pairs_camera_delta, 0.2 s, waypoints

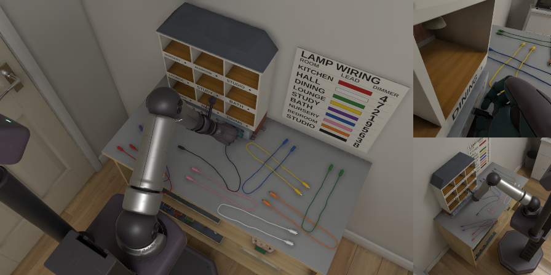R 112 -19 1541, 28 7 96, 88 38 -28, 5, tips 17 33 106, 18 60 108, 6 45 63, -10 43 56, -22 42 51. Base. Camera 1327, -5 -52 -85

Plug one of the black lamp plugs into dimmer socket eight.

position x=-11 y=+4 z=-29 rotation rx=-0.1 ry=+0.0 rz=+0.0 grip=+7 thumb thumb_x=+0 thumb_y=-5 thumb_z=+0 index index_x=-1 index_y=+6 index_z=-1 middle middle_x=+0 middle_y=-2 middle_z=+7 ring ring_x=+0 ring_y=-1 ring_z=+4 little little_x=+0 little_y=-2 little_z=+4
